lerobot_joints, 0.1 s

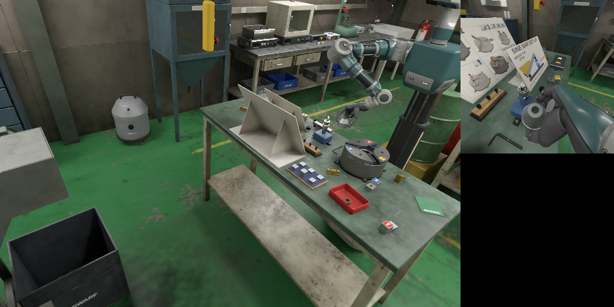R joints 91 21 -132 133 -132 106 31, 397 -109 946, 51 10 -85, 19 -98 0, 48, tips 14 14 124, 24 77 126, 6 77 125, -10 41 57, -21 41 51. Torso joints 781. Base. Camera 1586 724 1618, -42 -70 -58, -88 47 6
{"j1.pos": 90.9, "j2.pos": 20.8, "j3.pos": -131.9, "j4.pos": 132.8, "j5.pos": -132.4, "j6.pos": 105.8, "j7.pos": 31.3, "grip.pos": 50, "thumb_x.pos": 14.3, "thumb_y.pos": 14.0, "thumb_z.pos": 124.3, "index_x.pos": 24.1, "index_y.pos": 76.8, "index_z.pos": 125.6, "middle_x.pos": 6.5, "middle_y.pos": 77.0, "middle_z.pos": 125.4, "ring_x.pos": -10.2, "ring_y.pos": 41.3, "ring_z.pos": 56.9, "little_x.pos": -21.5, "little_y.pos": 40.7, "little_z.pos": 51.4, "t1.pos": 781.2, "forward.pos": 0.0, "left.pos": 0.0, "turn_left.pos": 0.0}

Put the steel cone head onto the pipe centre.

{"j1.pos": 98.5, "j2.pos": 26.4, "j3.pos": -127.7, "j4.pos": 133.8, "j5.pos": -125.9, "j6.pos": 105.0, "j7.pos": 25.8, "grip.pos": 35, "thumb_x.pos": 17.2, "thumb_y.pos": 43.9, "thumb_z.pos": 118.2, "index_x.pos": 22.5, "index_y.pos": 62.4, "index_z.pos": 123.1, "middle_x.pos": 6.1, "middle_y.pos": 61.2, "middle_z.pos": 121.1, "ring_x.pos": -10.3, "ring_y.pos": 41.8, "ring_z.pos": 56.5, "little_x.pos": -21.0, "little_y.pos": 40.8, "little_z.pos": 51.0, "t1.pos": 781.2, "forward.pos": 0.0, "left.pos": 0.0, "turn_left.pos": 0.0}
